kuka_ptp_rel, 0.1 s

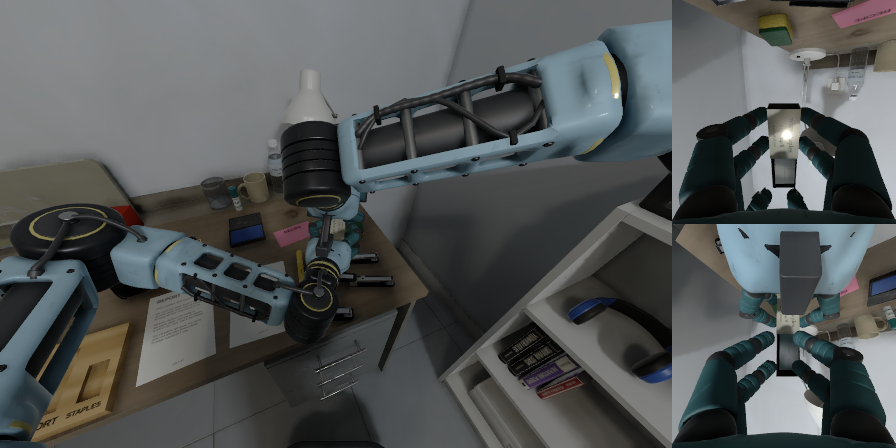R joints 136 11 -111 108 89 -76 13, 488 -5 268, 66 -12 -74, 17 99 0, 18, tips 18 -17 131, 19 17 131, -19 17 131, -19 -17 131. L joints 92 25 -110 127 1 -90 16, 508 -3 193, 97 -18 -19, 18 98 1, 29, tips 19 22 131, 19 -23 131, -19 -22 131, -19 23 131. Torso joints 586. Base. Head 0 42. Camera 137 0 543, 74 0 -67, 0 -100 0

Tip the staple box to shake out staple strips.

R: GRIP(17.9)
L: GRIP(14.0)
